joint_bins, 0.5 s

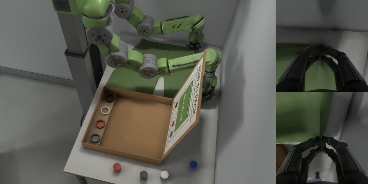R joints -12 21 29 60 118 135 135, 605 -135 75, 9 -19 -98, 99 6 8, 1, tips 18 -12 146, 18 5 147, -18 8 148, -18 -8 148. L joints 2 -3 37 77 115 135 -57, 512 276 39, 6 24 -97, 100 0 7, 0, tips 18 3 148, 18 -7 149, -18 -15 146, -18 4 146. Torso joints 688. Base. Camera 442 -1017 1220, -14 58 -80, 97 23 0

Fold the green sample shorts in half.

123 88 170 160 98 161 100 0 128 135 124 128 118 120 128 118 119 128 138 119 130 110 135 155 133 124 130 0 128 128 128 128 128 128 128 128 128 128 128 128 128 128 128 128
